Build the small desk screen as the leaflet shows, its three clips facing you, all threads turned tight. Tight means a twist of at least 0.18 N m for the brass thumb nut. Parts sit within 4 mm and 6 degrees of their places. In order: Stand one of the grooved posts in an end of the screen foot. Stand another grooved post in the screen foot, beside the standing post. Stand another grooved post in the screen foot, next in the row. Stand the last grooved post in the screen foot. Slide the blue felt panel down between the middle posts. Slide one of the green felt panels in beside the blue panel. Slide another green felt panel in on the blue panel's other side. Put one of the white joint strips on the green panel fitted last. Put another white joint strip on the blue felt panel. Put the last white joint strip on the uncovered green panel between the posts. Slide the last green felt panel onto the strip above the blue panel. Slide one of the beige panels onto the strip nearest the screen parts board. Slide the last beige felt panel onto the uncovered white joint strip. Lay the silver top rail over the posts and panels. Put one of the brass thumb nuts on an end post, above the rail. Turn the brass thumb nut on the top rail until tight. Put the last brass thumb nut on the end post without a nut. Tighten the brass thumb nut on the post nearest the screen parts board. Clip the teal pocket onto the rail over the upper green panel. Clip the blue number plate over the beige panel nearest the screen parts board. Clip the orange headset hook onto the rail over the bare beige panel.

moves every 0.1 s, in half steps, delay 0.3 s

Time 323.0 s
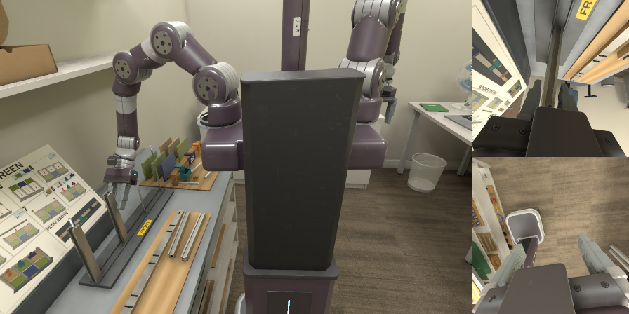C527 R624587479501600501600499494094e605468455 L392628417489572432599500483032e422521450

L587488513500504496500
L609498506497518482500
L618502505494534464500
L609506506491552448500
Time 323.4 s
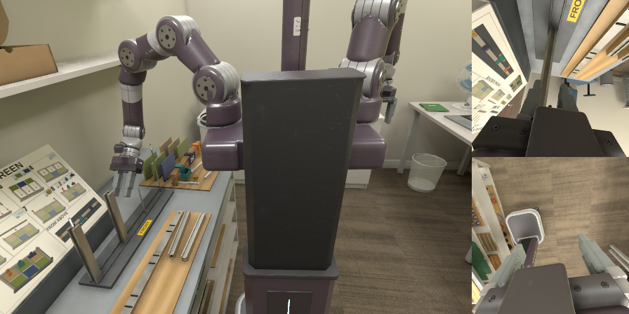C527 R624587480501600500600499494094e605468455 L401621425488573432599500483032e429513456

L590508505488564439500
L574512506488568435500
L566514506488568433500
L560516507488568431500
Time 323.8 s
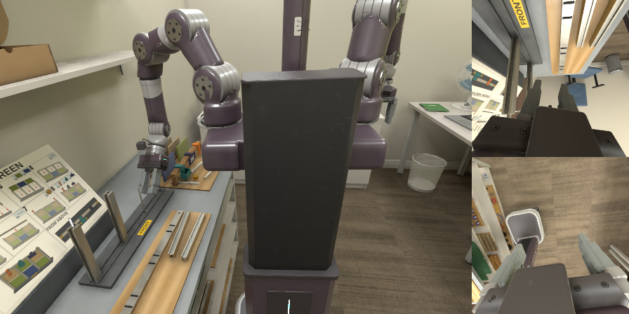C527 R625588479501600501600499494094e605468455 L421621426488572432589478461032e436511462

L555518509488568431500
L549524511488568431500
L547528511488568433500
L543532514490568432500
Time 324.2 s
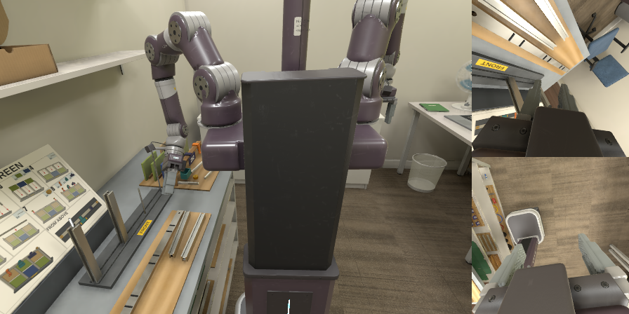C527 R625588480501600501600499494094e605468455 L436624428488572431541441431032e440514471

L539534516490568432500
L535538518488568433500
L533540518488566433500
L529544520488566433500
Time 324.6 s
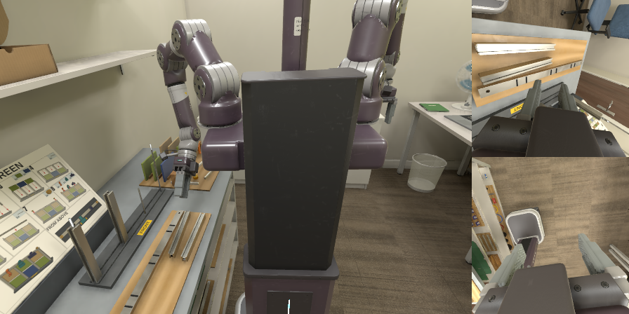C527 R625588480501600501600499494094e605468455 L446630431488571431471431434032e445521482

L525548523488568433500
L523548521488564435500
L521544519489560441500
L515534515493546454500
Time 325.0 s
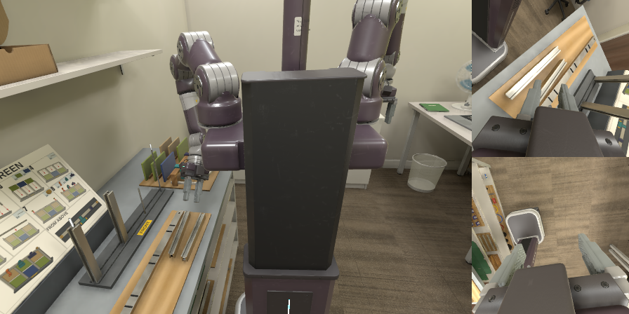C527 R625588480501600501600499494094e605468455 L453640436488570430412460475032e454534494

L511522509496530470500
L504510504499514484500
hold
hold
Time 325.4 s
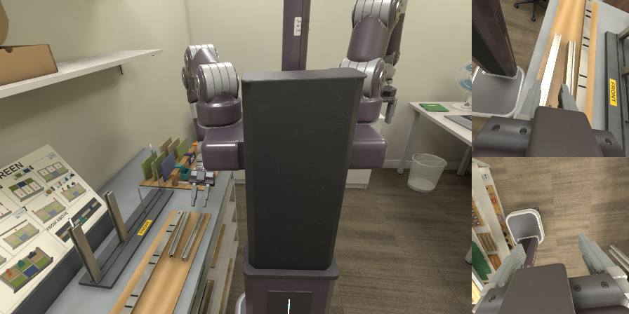C527 R625588480501600500600499494094e605468455 L457647440487569429401493511032e459541498

hold
hold
hold
hold
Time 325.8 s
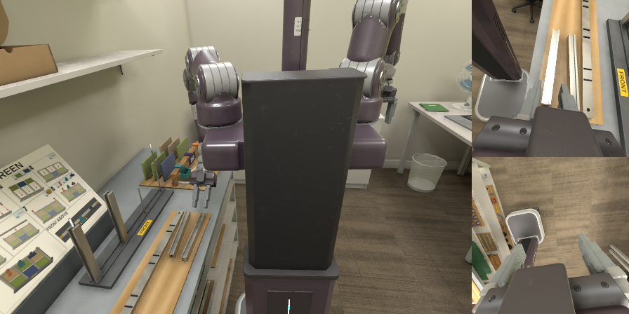C527 R625588480501600500600499494094e605468455 L458649440488570429402500517032e459542499

L498500496
hold
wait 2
L499510488500500500497
L497524476
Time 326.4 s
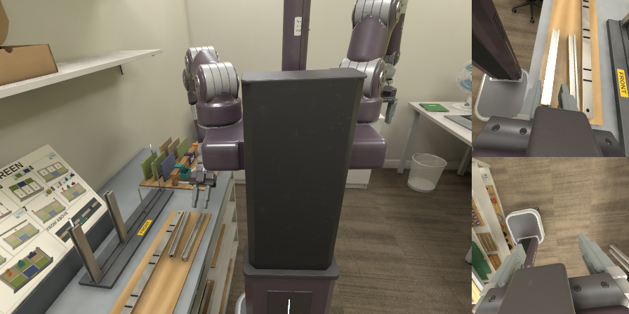C527 R625588480501600500600499494094e605468455 L457649440488570429401500517032e459543498

L496538470
L497546474502500500500
L497544484
L500536494
